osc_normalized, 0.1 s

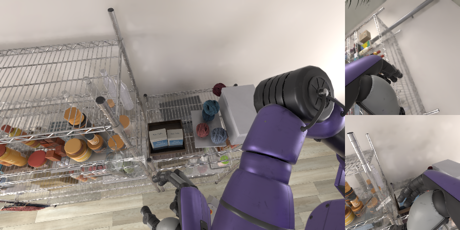R 615 118 320, 72 17 -67, 24 -97 1, 72, tips 26 33 218, 42 131 219, 11 131 219, -17 71 116, -37 69 104. L 756 364 613, 37 -93 1, -91 -36 20, 168, tips 26 19 216, 37 -182 218, 7 -183 219, -22 -184 213, -49 -181 180. Camera 522 122 936, 33 -40 -85, -79 -61 -2

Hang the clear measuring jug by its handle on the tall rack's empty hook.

done
